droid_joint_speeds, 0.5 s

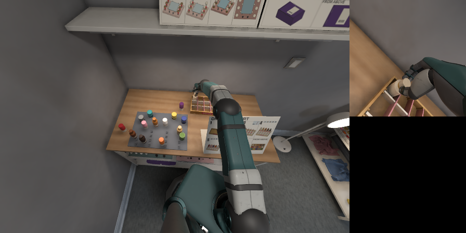R joints -36 71 53 19 1, 668 467 104, 1 1 -100, 81 59 1, 18, tips 15 29 124, 24 62 125, 6 63 125. Torso joints 713. Base. Head 35 58. Camera -3 213 850, 43 30 -85, 58 -82 0

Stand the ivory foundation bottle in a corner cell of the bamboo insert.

[0.00, 0.01, 0.00, -0.01, 0.00, 0.96, 0.000, -0.007, 0.003, 0.001, 0.003, 0.001, 0.002, 0.005, 0.002, 0.000, 0.000, 0.000, 0.000, 0.00, 0.00]
